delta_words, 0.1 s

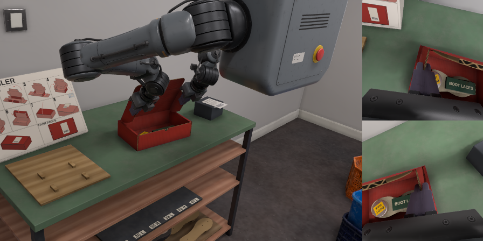R 58 558 1394, -39 75 53, 84 5 55, 3. L -132 558 1247, -42 75 51, 74 -4 67, 3. Base. Camera 707, 4 42 91, 100 -9 0

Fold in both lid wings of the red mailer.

R right 9 down 25 near 12 tipaway 3 ccw 2 tipleft 1 open 1 L right 8 down 25 near 11 tipaway 3 cw 2 tipleft 3 open 2 B500500500
